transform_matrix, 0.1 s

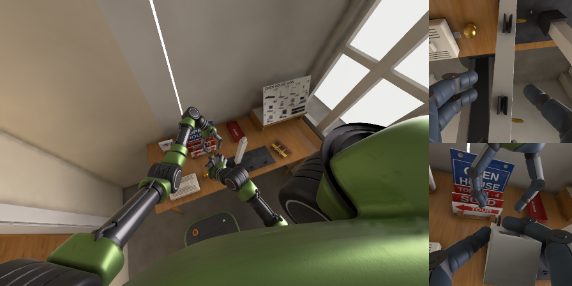R 412 -140 1029, 80 -19 -57, 3 -94 35, 17, tips 0 -17 144, 12 11 145, -12 23 146. L 500 -158 983, -47 -4 -88, -15 -98 12, 53, tips 0 36 145, 12 -34 146, -12 -34 146. Base. Camera 98 -26 1723, 50 -18 -85, -34 -94 0
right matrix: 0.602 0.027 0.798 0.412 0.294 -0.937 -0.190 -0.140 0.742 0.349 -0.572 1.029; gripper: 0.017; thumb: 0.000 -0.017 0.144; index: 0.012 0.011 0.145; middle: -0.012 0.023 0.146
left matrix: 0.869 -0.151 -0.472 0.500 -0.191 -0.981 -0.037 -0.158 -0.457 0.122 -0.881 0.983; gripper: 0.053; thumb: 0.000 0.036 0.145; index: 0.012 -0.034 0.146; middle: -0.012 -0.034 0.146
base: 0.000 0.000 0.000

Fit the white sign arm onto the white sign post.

right matrix: 0.600 0.027 0.799 0.412 0.296 -0.936 -0.191 -0.139 0.743 0.351 -0.570 1.030; gripper: 0.002; thumb: 0.000 0.004 0.135; index: 0.012 0.010 0.145; middle: -0.012 -0.009 0.129
left matrix: 0.865 -0.146 -0.480 0.498 -0.183 -0.983 -0.032 -0.161 -0.466 0.116 -0.877 0.984; index: 0.012 -0.035 0.147; middle: -0.012 -0.035 0.146
